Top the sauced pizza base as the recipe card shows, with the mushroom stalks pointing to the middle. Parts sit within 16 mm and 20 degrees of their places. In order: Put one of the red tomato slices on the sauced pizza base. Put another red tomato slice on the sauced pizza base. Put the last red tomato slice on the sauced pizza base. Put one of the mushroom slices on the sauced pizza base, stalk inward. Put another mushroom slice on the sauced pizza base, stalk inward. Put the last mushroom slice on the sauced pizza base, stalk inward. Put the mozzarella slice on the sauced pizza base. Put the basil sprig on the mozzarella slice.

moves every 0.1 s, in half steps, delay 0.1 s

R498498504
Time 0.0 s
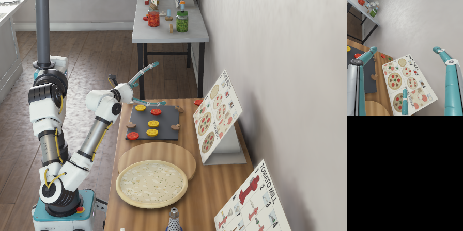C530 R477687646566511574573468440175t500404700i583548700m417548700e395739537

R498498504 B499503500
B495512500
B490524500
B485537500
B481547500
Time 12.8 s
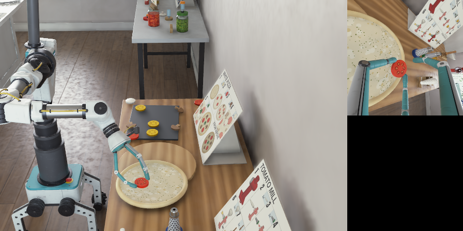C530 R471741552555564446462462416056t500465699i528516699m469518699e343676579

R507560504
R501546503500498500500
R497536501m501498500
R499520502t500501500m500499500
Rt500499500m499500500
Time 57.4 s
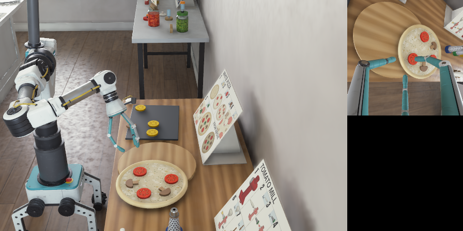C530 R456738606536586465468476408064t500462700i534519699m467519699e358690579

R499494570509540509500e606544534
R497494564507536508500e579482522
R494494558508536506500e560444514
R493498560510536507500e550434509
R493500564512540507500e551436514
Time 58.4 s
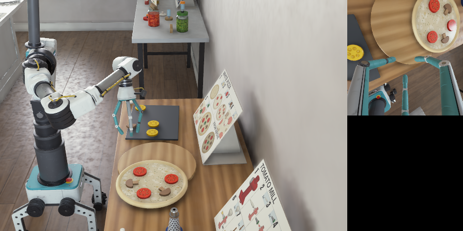C530 R452739635506594467423484439064t500462700i534519699m467519699e392689590

R493502580516546500500e536472522
R493502580516546500500e533468522
R493502580514546499500e530468521
R494504579515546497500e523470517
R493506580515546497500e523484517
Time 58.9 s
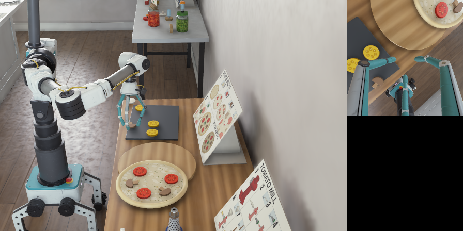C530 R450741652496597478407489466064t500462700i534519699m467519699e402682596

R493508580516546495500
R493510580516546495500
R494514579514546494500
R494518579514546491500
R493524576514546491500
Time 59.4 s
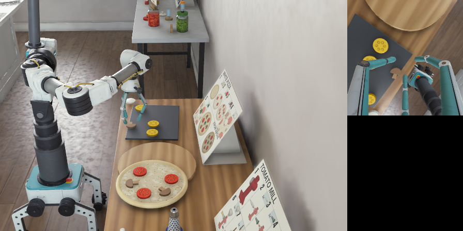C530 R449743669495599490400494498064t500462700i534519699m467519699e407681601

R492530575514546491500
R492534566512542491500
R492536557509536491500
R494526540506524494500
hold
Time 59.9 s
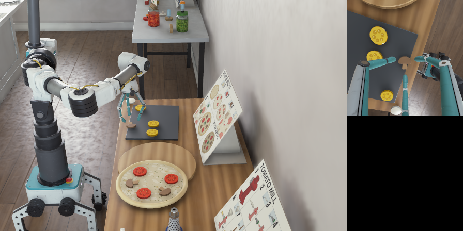C530 R449750684499600499404500528064t500462700i534519699m467519699e412685604

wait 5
R497498501
hold
hold
R497518501
R498538499e491512491
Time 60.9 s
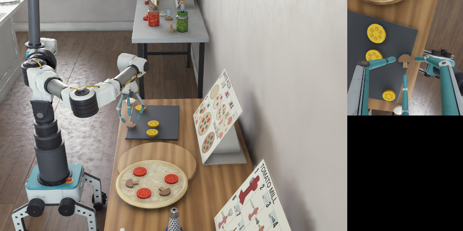C530 R448752685500600500405500531064t500462700i534519699m467519699e412686605

R498548499
R499542502t500503500i498499500m502498500
R498528504t500509500i493496500m507496500
R498516504t500513500i490495500m510494500
Rt500506500i490495500m510494500
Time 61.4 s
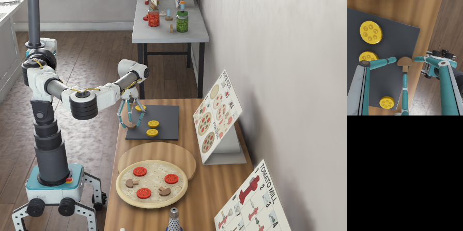C530 R448760685500600500405500531057t500466700i531517699m469518700e412688605

R497502501i500501500m500499500
Rt500505498i495497498m505497498
hold
R497496501m506497499
R497486501
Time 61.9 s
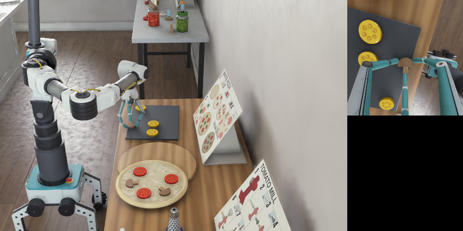C530 R448760685500600500405500531046t500472699i526515699m473515699e412689604

R497468501
R499446502
R499430502
R498426504
R497444501
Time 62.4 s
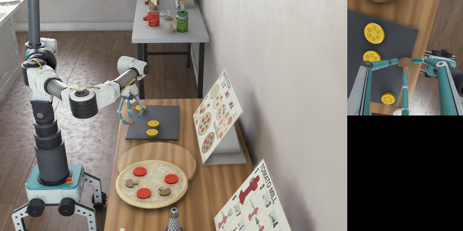C530 R448755685500600500405500531046t500472699i526515699m474515699e412686605

R496468503
hold
hold
hold
R503494486500488500500
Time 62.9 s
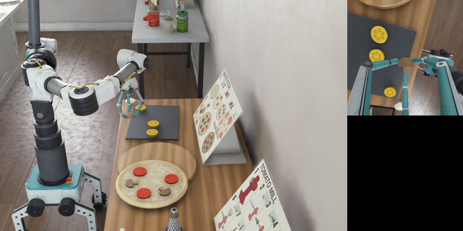C530 R448747685500600500405500531045t500473699i526515699m475515699e412684605

R510490469500474500500
R517486452500462500500
R519486444500456500500
R521486441500454500500
R521486439500452500500e463494471
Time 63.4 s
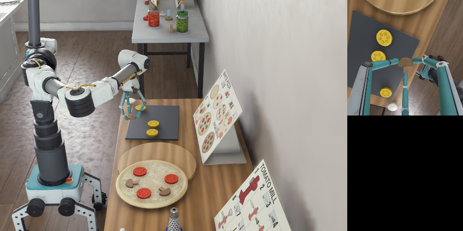C530 R451745678500600500401500514045t500473699i526515699m475515699e408683601

R521486439498452499500
R521486439498450499500
R521488441498450499500
R521488439500450500500
R521490439500452500500
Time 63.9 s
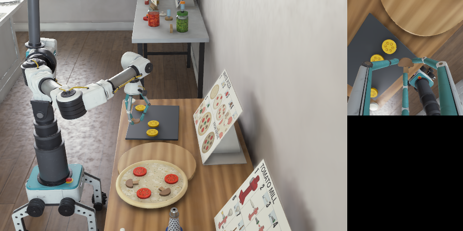C530 R456743665500600500402500478045t500473699i526515699m475515699e402683596

R521490439500452500500t500504500i496496500m504496499
R521492439498452499500
R521492441499450497500
R521494439499450497500
R521494439498450499500
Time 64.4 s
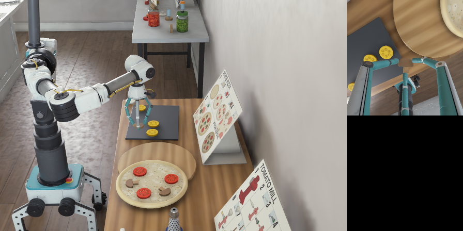C530 R460741653499600500414500448045t500473700i526514699m475515699e396683593

R521496439500452500500
R521498439500452500500
R521498441500452500500
R521498441498450499500
R521496441498450499500
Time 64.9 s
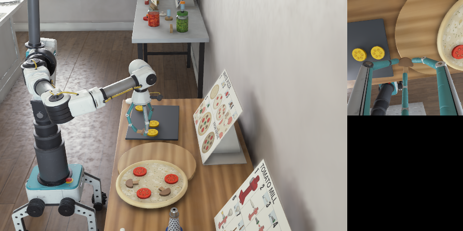C530 R466741639500600501441500419045t500473700i526514700m475515699e393683590

R521496439498450499500
R520496438498452499500e493494496
R521498439498452499500
R521498439500450500500
R521496439500450500500
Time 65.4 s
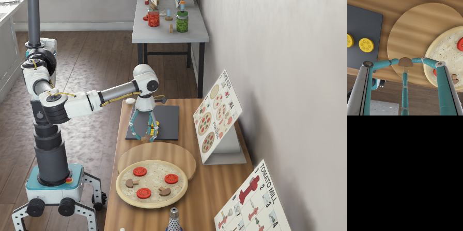C530 R471741625500600500473500404044t500473700i526514700m475514699e391683589

R521496439500450500500
R521496441498452499500
R521498441498452499500i495498499m505497499
R521498441498452499500
R521500441498450499500
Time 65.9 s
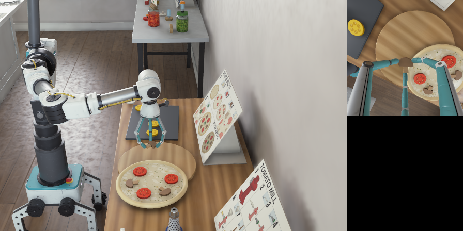C530 R476741612500600500509500400044t500473700i526514700m475515699e391683590

R521500441498450499500
R521504439498450499500
R521512439498452499500
R521526441500452500500
R518542446500456500500
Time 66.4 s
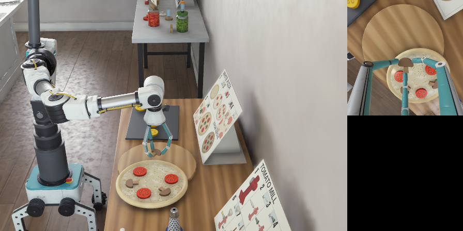C530 R481742599500600500543500410044t500473700i525515700m475515699e393683591

R513552459498466499500
R507558474498478499500
R502550488
R500538496i496496498
R500520500501498498500
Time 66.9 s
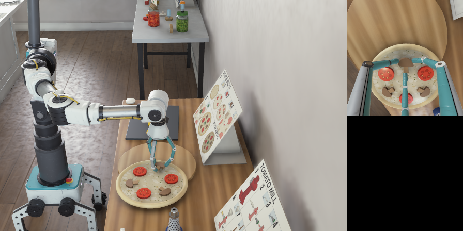C530 R484752590499600500562500422044t500473700i525515700m475515699e395686592

Rt500503499i497497499m503498499
R496498503t500501500i499500500m501499500
R496494503500500500500t500499500i500501501m499500500
Rt500499500i501501500m499501500
Rt500498500i502501500m498501500
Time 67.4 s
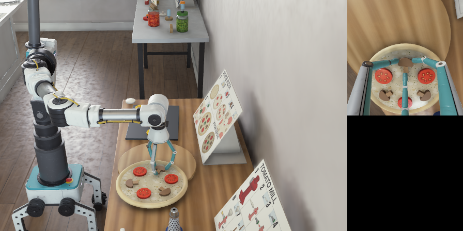C530 R484756590500600500564500423046t500472700i526515699m474515699e394687591

Rt500497500i502501500m498501500
Rt500493500i505503500m495503500
Ri504502500m496502500
Rm498501500
hold
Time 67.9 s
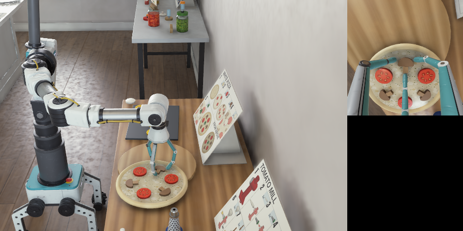C530 R484756590500600500564500423059t500464700i531518699m469518699e394687591

hold
R496496503
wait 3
R497480505
R495464509
R492442523499496497500
R486430543501494494500t500497500i502501500m498502500
R476432574501488489500i503502500m497502500e472482485
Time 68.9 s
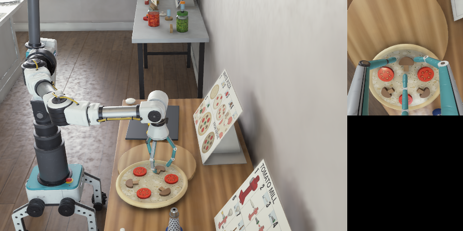C530 R484753591500600500564500423059t500464700i531518699m469518699e394686591

R468444601503484486500i502501500e465486481
R464462622504482484500t500495500i504503500m495502500
R464476630506480485500t500497500i502501500m498501500
R466486636507480483500t500494500i506503500m495503500
R466492636507480483500
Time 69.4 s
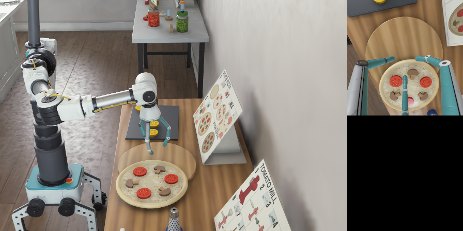C530 R479741611510599502572494430070t500458700i535521699m464521699e386683587

R467494637507480483500
R468494635509480484500i501501500
R468494635509480484500
R467494634510480485500e504500502
R467494634510478485500
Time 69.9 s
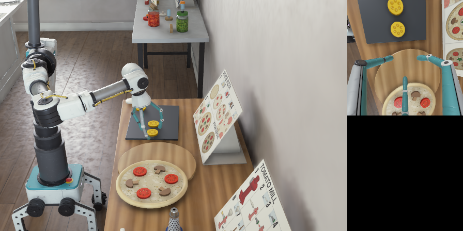C530 R473740640522597509580487441078t500454700i540523699m461523699e384684586

R468494635510478485500
R467494634510480485500
R467494634510480485500
R465494633510480485500
R465494633512480486500e537504520
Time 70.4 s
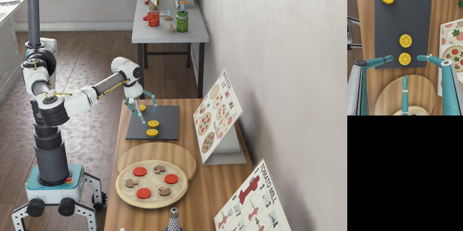C530 R468739666529594518586482451078t500454700i540523699m461523699e389685588

R463494632512480486500e539502521
R461496631512480486500e541502522
R460500630513478484500e542504527
R457502631514478487500
R458506629514478487500
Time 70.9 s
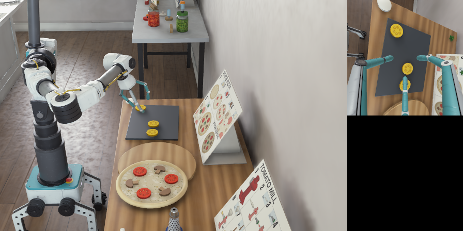C530 R460738697536588531590476463078t500454700i540523699m461523699e399685594

R458508629514480487500
R459512628514480487500
R458514629516480488500e559520555
R459520628516480488500
R460526626516480488500
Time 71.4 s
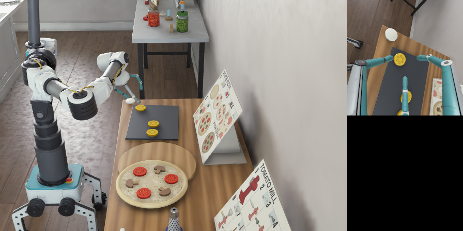C530 R452740724538581545592470475078t500454700i540523699m461523699e412688605

R462534622515480490500
R465540613515482490500
R470542593511484492500
R476540571508488493500
R484526542
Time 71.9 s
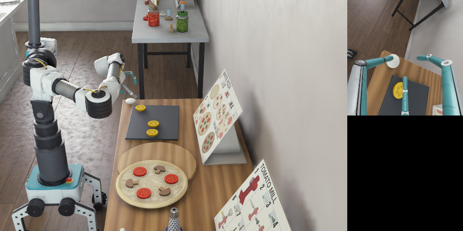C530 R444747750537573558593466484078t500454700i540523699m461523699e425696620

R491514520
hold
hold
hold
hold
hold
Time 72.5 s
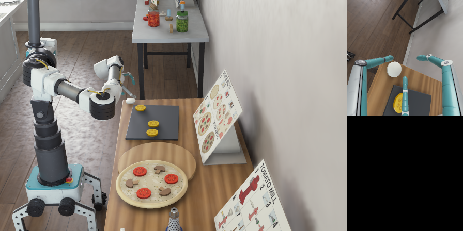C530 R443750755537571560592464486078t500454700i540523699m461523699e426700624

hold
R499500502
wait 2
R502518501
R505536498e491516488
R505546498e490522490
R503542499t500503500i498499500m502499500e490520490
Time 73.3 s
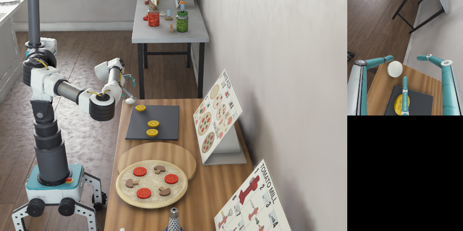C530 R443754755536571560592465486078t500454700i540523699m461523699e426701623

R498534499t500508500i493496500m507496500e490520490
R496530498t500512500i490494500m510494500e490518490
R496522498t500511500i490494500m510494500e491514491
R496514498500502500500t500502500i496498500m504498500e493508492
Rm502496499
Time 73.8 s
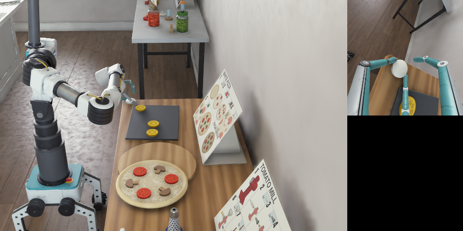C530 R443760754536571561592465486057t500466699i529517699m469520700e425705622

R501508498
R501500498t500499500
R501486498
R500466500
R497444501
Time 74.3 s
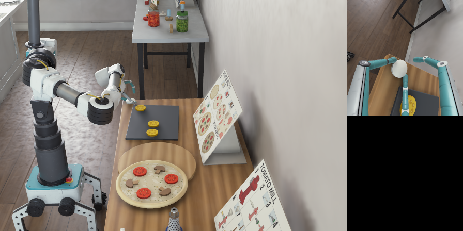C530 R443759754537571560593465485058t500464699i529517699m469519699e424705622

R496428503t500504500i498499500m503497500
R496424503
R498444504
R498468504m504496499
hold
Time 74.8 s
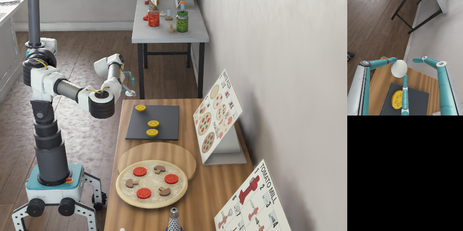C530 R443747754537571560592464485056t500466699i528516699m468519700e426697622

hold
hold
R503494470500506500500
R509488437500514500500
R515482399500524500500
R518478382500530500500e420476400
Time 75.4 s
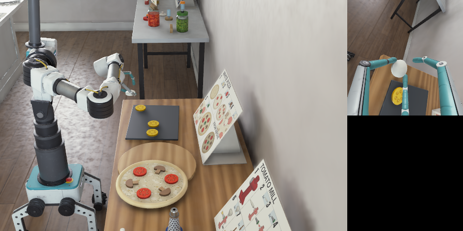C530 R444745750539571559592465482056t500465700i527516699m469518699e424696619

R521478373500532500500e406474400
R520478370500532500500e395474403
R521480368500532500500e387478410
R521482368498534499500
R523484369498534499500
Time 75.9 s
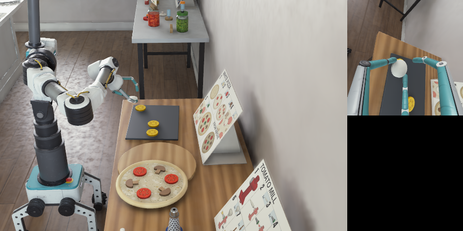C530 R449742725549571551587465464055t500465700i527516699m469518699e405691599

R523486369497534501500
R523488369499532502500
R523488369500532500500
R523490369500534500500
R523492369498534499500
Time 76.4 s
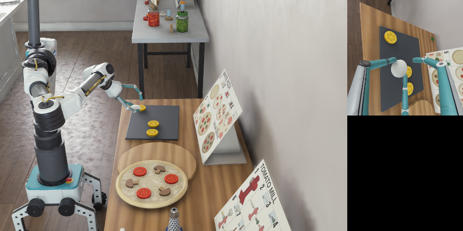C530 R456739693561571536574465443055t500465700i527516699m469518699e381688585

R523496369498534499500
R523496369498534499500
R523496369500534500500
R523496369500534500500
R525498368500534500500
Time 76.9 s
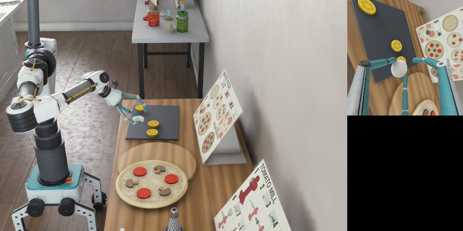C530 R462738664568571520558465427055t500465700i527516699m469518699e359686579

R523498369498534499500
R523498369498534499500e447496497
R523496369498534499500e453500500
R525496368500534500500
R525498368500532500500
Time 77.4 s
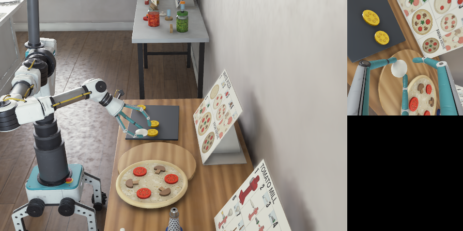C530 R468738635571571503539465415055t500465700i527516699m469518699e346684578

R525498368498532499500
R523498369498534499500
R523498369498534499500
R524500367500534500500
R525506368498534499500
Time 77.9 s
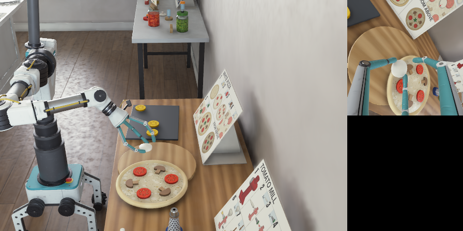C530 R473738605569571486517465408055t500465700i527516699m469518699e342683578

R523514372498534499500
R523528381498530499500
R519542392498528499500
R514552423500520500500
R508556452500514500500
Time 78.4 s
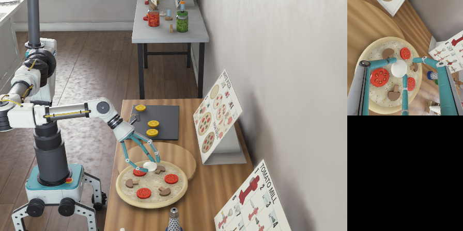C530 R479743577564571471496465406055t500465700i527516699m469518699e345683578

R502548479
R498536492t500502500m502497500
R498520499t500501500m501499500
Rt500499500m499500500
R501496503i501501500m499501500
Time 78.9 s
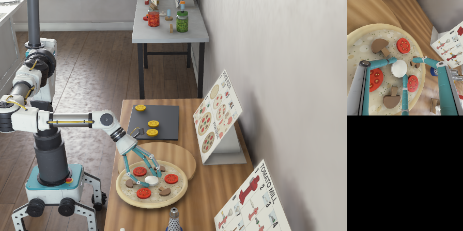C530 R480753570562571467490465407056t500465700i527516699m468518700e348684578

R504490502t500498500i502501500m498501500
Rt500497500i503502500m497501500
Rt500494500i507504500m495502500
Rt500493500i509505500m494503500
Rm497502500
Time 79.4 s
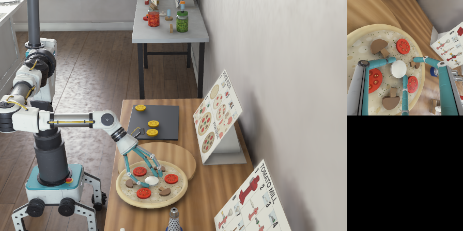C530 R480752570562571467490465407064t500461700i531518699m465520699e348684578

hold
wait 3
R496494503
hold
hold
hold
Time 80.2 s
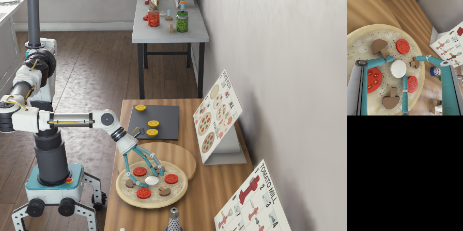C530 R480752570562571467490465407075t500456700i538522699m462522699e348684578

hold
R498482504
R496464512
R490444531500496500500
R483432557498494499500t500503500i498498500m502498500
R475438589498492499500i496498500m504497500e483500498
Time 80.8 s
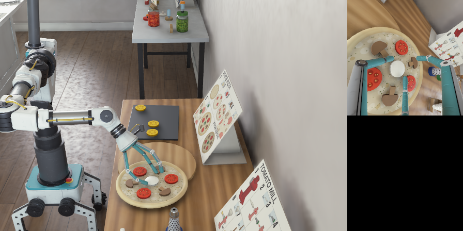C530 R480748572562571467491465407075t500456700i538522699m462522699e347684578

R468450615499490497500t500503500i496498500e485504499
R465468633499488497500t500504500i497498500m503498500
R466480640499486497500i496498499m504498499
R471490643498486499500t500503499i496498499m504498499
R474494645498486499500t500504500i497498500m503498500
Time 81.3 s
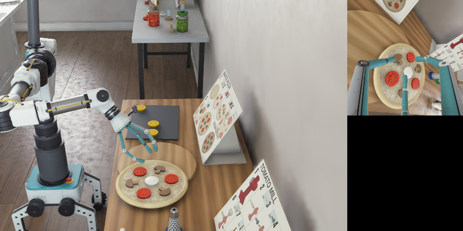C530 R474738595566569471497464407063t500462700i533519699m467519699e345684578

R480498643498486499500t500505500i497498501m503498501
R484498644499484497500i497498501m503498501
R493500644501484498500t500504500i496498500m504498500
R502498644499484497500i496498499m504498499
R511498644499484497500t500503499i497498499m504498499
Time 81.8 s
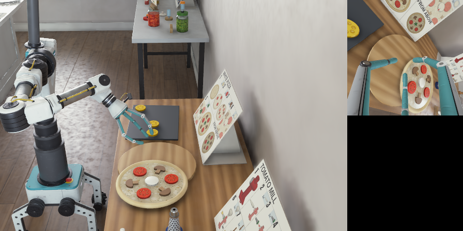C530 R470738625570568478507463407051t500468699i527516700m472516700e356685579

R518498644499484497500t500501500m502499500e617512527
R526498641499484497500t500502500i498498500m502499500e623510534
R533498638499482497500t500500501i501500501m499501501e623506546
R541498635499482497500i501501501
R546498634500482496500
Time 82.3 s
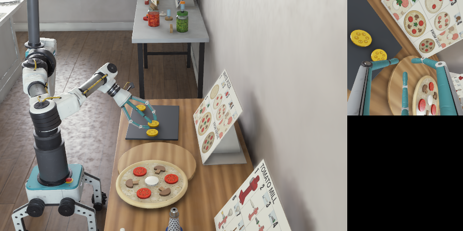C530 R475738655573567486517462409043t500471699i524514699m476514699e383688586

R552496632500482496500
R554498631500482496500
R562498629500482496500
R566498626500482496500e588508577
R573498621500484496500
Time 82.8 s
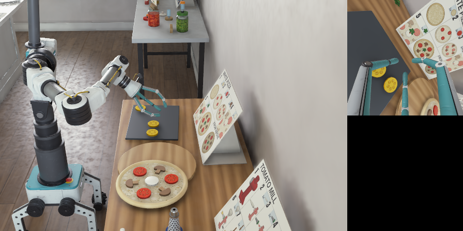C530 R486738684576565496528462412046t500471700i525515700m475515700e408691601

R580498618500484496500
R587502613500482496500
R594504605502482496500
R600504597502482496500
R607504589500484496500
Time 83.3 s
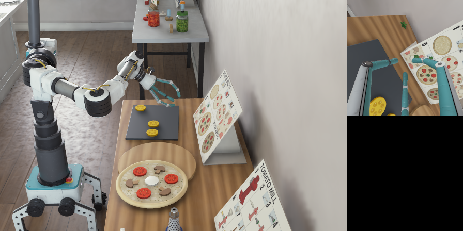C530 R504739709577563505537461416046t500471700i525515700m475515700e424692619

R613506586500484496500
R618508581500484496500
R621510574502484496500
R621512570503484495500
R622516568503486495500
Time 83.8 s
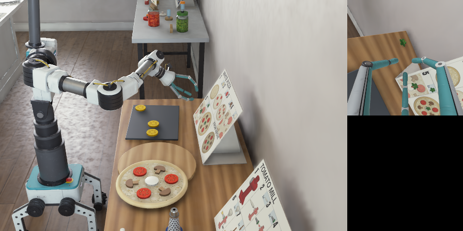C530 R528741727577562514546460421046t500471700i525515700m475515700e434695637

R621522567501486494500
R615528569500486496500
R607534567500486496500
R586536560502488496500
R560534548502490496500
